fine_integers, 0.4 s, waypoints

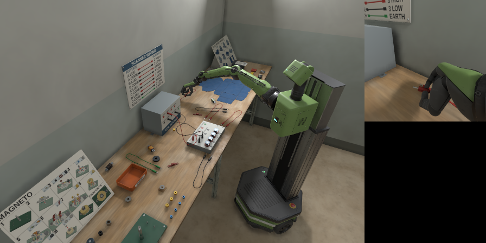R 473 -700 48, 37 31 -88, 79 -60 12, 0, tips 18 34 106, 19 56 108, 7 44 66, -10 41 58. Base. Camera 1072 859 1059, -27 -75 -61, -94 35 -1
47280,-69992,4813,-26128,-13433,-7334,29,1778,3445,10594,1866,5550,10751,667,4399,6605,-994,4115,5791,0,0,0

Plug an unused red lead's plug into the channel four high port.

46422,-70806,6630,-25651,-17626,-7564,25,1855,4171,10217,1999,4798,10300,668,4498,6295,-991,4170,5676,1,0,-3
